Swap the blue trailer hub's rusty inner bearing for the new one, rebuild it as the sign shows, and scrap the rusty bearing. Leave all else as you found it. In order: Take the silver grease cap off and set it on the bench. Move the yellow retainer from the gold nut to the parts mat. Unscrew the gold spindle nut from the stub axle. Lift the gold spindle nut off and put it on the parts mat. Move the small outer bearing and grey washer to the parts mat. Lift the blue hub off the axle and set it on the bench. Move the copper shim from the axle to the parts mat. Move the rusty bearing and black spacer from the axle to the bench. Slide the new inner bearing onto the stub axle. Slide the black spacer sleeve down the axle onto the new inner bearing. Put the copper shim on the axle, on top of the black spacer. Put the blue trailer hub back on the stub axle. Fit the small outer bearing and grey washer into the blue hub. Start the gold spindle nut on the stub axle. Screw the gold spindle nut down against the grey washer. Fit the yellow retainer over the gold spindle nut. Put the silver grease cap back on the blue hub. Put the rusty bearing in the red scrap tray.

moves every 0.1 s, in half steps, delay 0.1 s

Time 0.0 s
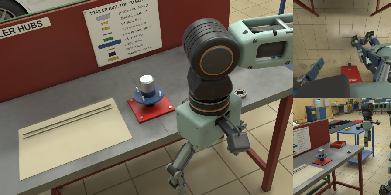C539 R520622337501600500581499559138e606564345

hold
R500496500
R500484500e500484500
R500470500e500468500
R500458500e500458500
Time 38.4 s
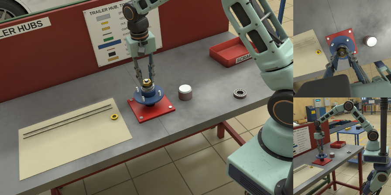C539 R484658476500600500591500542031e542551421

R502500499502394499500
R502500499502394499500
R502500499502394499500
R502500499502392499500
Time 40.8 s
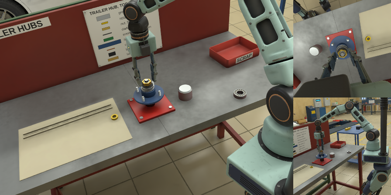C539 R484657475500600500405500468048e556555437

R500500500500604500500
R500500500500606500500
R500500500500606500500
R498500501500608500500
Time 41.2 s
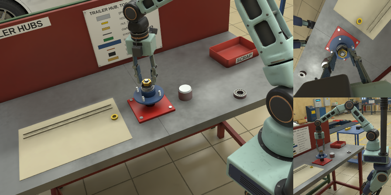C539 R484658475500600500410500543048e553553433

R500500500498606501500
R500500500498608501500
R500500500500606500500
R498500501500606500500
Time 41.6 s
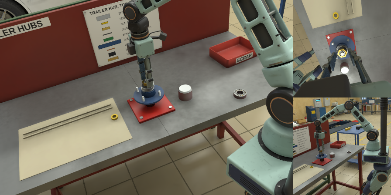C539 R484658475500600500469500595048e549551429

R500500500500608500500
R500500500500606500500
R499500498498606501500
R500502500498606501500
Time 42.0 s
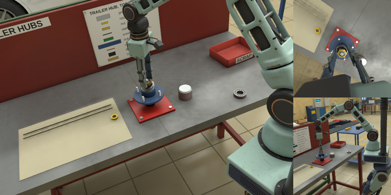C539 R484658475500600500547500588048e546551424

R501502502500606500500
R500500500500606500500
R499500498498606501500
R500500500498606501500
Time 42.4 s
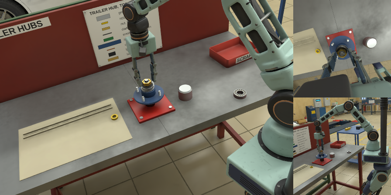C539 R484658475500600500596500528048e542551420

R500502500500608500500
R499502498500608500500
R500500500500606500500
R500500500498606501500
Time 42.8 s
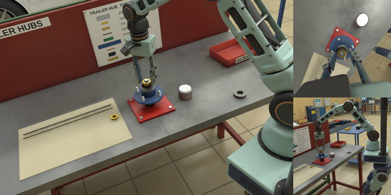C539 R484658475500600500586500450048e538551417

R500500500498608501500
R500500500500606500500
R500500500500606500500
R500502500500598500500
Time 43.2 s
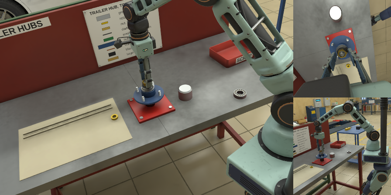C539 R484658475500600500524500403048e535552413

R500502500500562500500
R500500500500522500500
hold
R500500500
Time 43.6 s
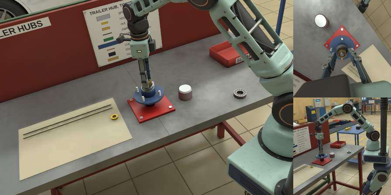C539 R484658476500600500486500401048e532553410

R500500500500498500460
R500500500500500500460
R500500500500500500460
R500500500500500500464
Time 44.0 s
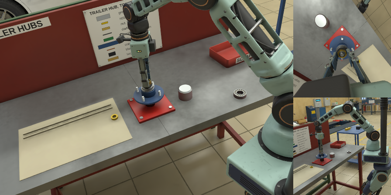C539 R484658476500600500486500401031e532552411

hold
hold
R500500500500492500500
R500500500500454500500
